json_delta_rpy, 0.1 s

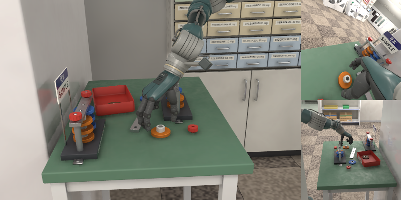R 523 171 41, -1 0 -100, 80 60 -1, 73, tips 15 3 125, 23 91 125, 7 91 125, -10 40 66, -21 39 59. Camera 451 920 406, 12 -92 -37, -99 -12 -3

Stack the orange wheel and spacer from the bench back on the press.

{"arm": {"position": {"x": 0.5, "y": -0.2, "z": -7.1}, "rotation": {"roll": 0.0, "pitch": 0.0, "yaw": 2.3}, "grip": 0.68, "thumb": {"thumb_x": 0.0, "thumb_y": 1.4, "thumb_z": 0.0}, "index": {"index_x": 0.0, "index_y": -2.5, "index_z": 0.0}, "middle": {"middle_x": 0.0, "middle_y": -2.5, "middle_z": 0.0}}}
